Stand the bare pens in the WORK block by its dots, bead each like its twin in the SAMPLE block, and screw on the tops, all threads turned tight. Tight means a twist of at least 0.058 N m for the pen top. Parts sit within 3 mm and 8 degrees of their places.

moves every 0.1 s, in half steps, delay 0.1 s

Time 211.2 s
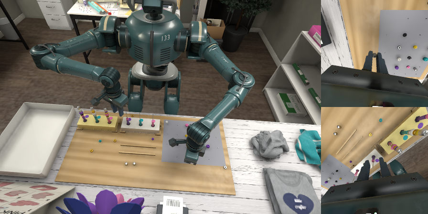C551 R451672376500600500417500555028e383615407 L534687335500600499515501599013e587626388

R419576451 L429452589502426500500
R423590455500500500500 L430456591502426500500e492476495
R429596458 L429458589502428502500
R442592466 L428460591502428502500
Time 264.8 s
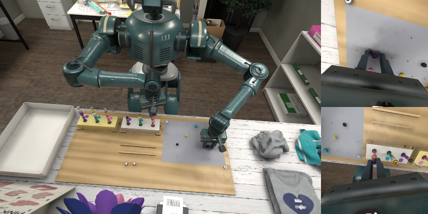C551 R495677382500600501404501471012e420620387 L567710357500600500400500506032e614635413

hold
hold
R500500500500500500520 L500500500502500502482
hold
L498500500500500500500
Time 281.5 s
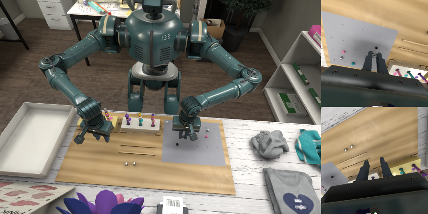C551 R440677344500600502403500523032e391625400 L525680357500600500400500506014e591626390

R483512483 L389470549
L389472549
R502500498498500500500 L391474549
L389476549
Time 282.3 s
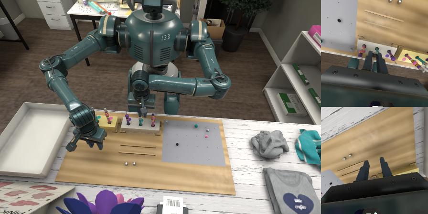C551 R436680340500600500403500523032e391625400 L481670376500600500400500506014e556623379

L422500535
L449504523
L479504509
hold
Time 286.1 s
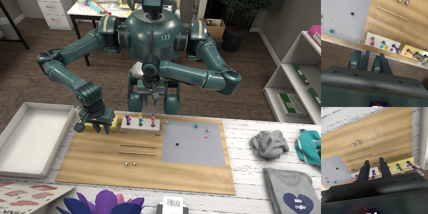C551 R451656350500600500401500513029e395615398 L499659382500600500400500496028e573619382

R592466564500490500500 L614540497500494500500
R596480566500490500500 L610544497500494500500
R598492568500488500500 L610548497502492498500
R598504568502488500500 L610552497502492498500
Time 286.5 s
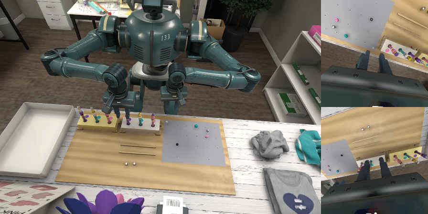C551 R468651362500600499400500507029e401613395 L520667382499600500400499492028e591623390

R596516566502490500500 L606556497500494500500
R594528566502490500500 L604558497500494500500
R590540564500490498500 L602562496500492498500
R588552561500488498500 L602564496500492498500
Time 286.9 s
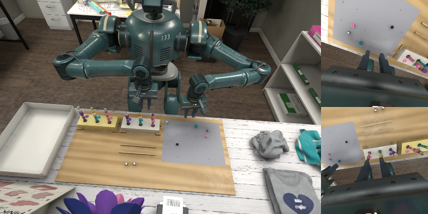C551 R491656378500600500400500498029e418614388 L546681381500600500401500486028e614629412

R582564555500488500500 L598568496500494500500
R573576550500490500500 L594570498500494500500
R565588544500490498500 L582568497500494500500
R555596539500490498500 L560560498498494500500
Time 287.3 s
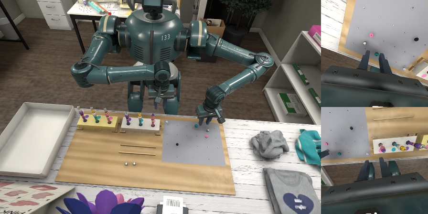C551 R507672389500600500401500490029e432621386 L566696381500600501402500482028e623629428

R540602530500490500500 L536542498
R529608522500488500500 L514520499
R519600513500490498500
R508584507500492498500 L498500500
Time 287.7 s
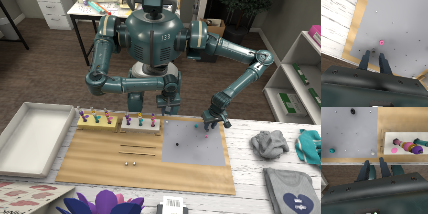C551 R513692393499600500402499483029e439630386 L570701380500600500402500480028e624629431

R504556502500494500500 L500500500
R502526500
R500506500
hold
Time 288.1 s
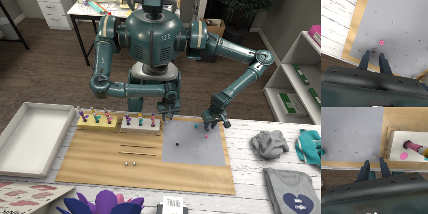C551 R514702394500600500402500480029e441636387 L570701380500600500402500480028e624629431

hold
hold
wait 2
R500518498
R500534498
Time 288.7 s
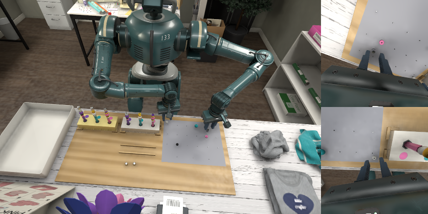C551 R514703394500600500402500480029e440637387 L570701381500600500402500480028e624629431

R500538498
R502530500500500498500
R500516500
R500506500
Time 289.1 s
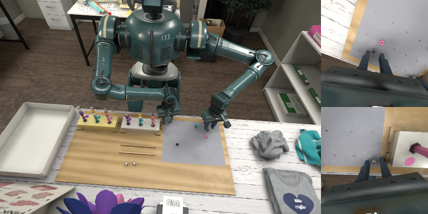C551 R514709394500600500402500480029e441640388 L570701381500600500402500480028e624629431

hold
hold
R500500500500500500481
hold
hold
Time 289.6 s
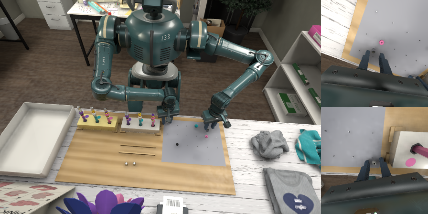C551 R514709394500600500402500480026e441640388 L570701381500600500402500480028e624629431

hold
R500496500
R500474500500502500500
R500446498500506500497
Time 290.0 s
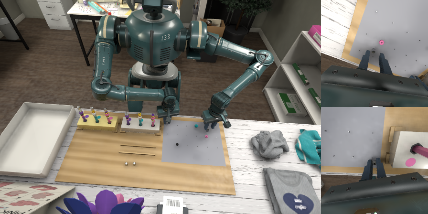C551 R514709394500600500402500480012e441640388 L570701381500600500402500480028e624629431

R500414496500510500497
R500392496502516500497
R497382490502518502497
R491382487500518502500
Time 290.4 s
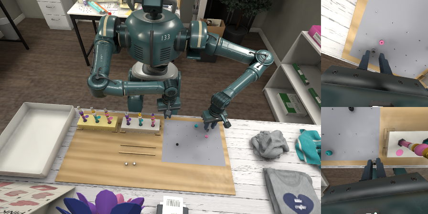C551 R514689393501600500401501489012e439629386 L570701381500600500402500480028e624629431

R475398482500516500500
R455424479500514500500
R425450479500516500500
R401470480500518502500
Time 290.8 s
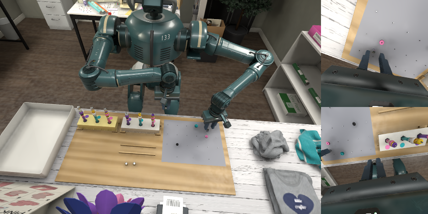C551 R509671390501600500400501499012e434621386 L570701381500600500402500480028e624629431

R385486483500518502500
R379498488500518500500
R379506492502518500500
R381508491502516502500
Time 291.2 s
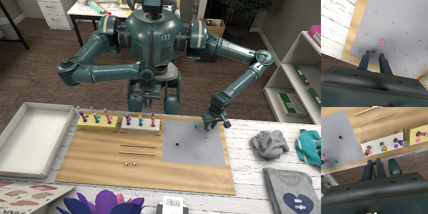C551 R483667386501600499401501514012e405620392 L570701380500600500402500480028e624629431

R401508494500514502500
R426508497500510502500
R458506497500506502500
hold
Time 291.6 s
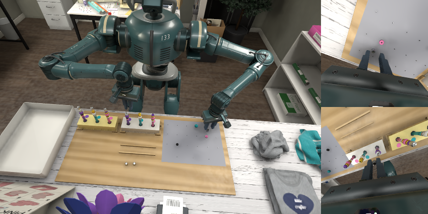C551 R464669385500600500403500523012e390622401 L570701381500600500402500480028e624629431

R498502500
R500500500
hold
hold
hold
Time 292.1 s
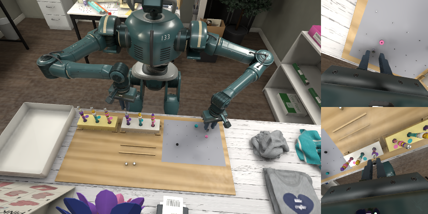C551 R463669385499600500403499523012e390622401 L570701381500600500402500480028e624629431

R500512498 L502518502
R498524496 L504534504502498500500
R498526496 L502540504
R500522498 L500532500
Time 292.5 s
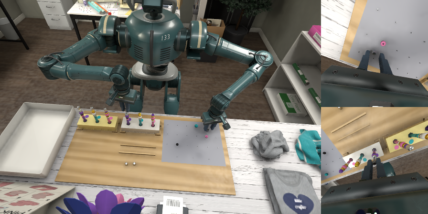C551 R463672384499600500403499523012e390623401 L571707381500600501402500479028e623631430

R500522500 L500518500
R500522500 L500506500
R500516500
hold
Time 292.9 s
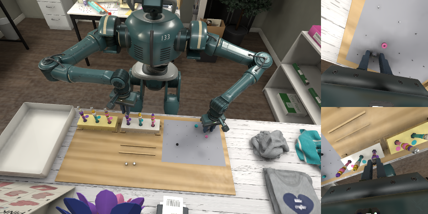C551 R463677384499600500403499523012e390626401 L571709381500600501402500479028e623631430

R500502500
hold
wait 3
R500500500500500500516 L500500500500500500482
hold
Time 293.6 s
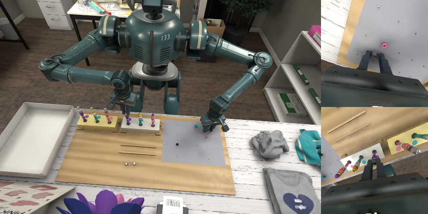C551 R463677384499600500403499523012e390626401 L571709381500600501402500479028e623631430

hold
hold
hold
L500500500500500500495
R500486498500496500500e502486498 L498490500
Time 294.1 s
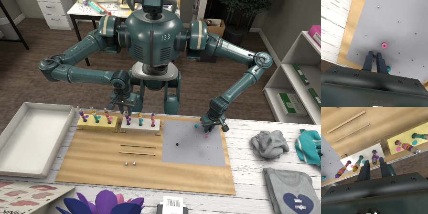C551 R463677384499600500403499523028e390626401 L571709381500600501402500479014e623631430

R502462496500488500500e500474498 L494470500500496500500e502484498
R501448484500476500500 L476452502500486500500e497484488
R502450466500466500500 L444440500500474500500
R502476442500454500500 L418440501502466498500
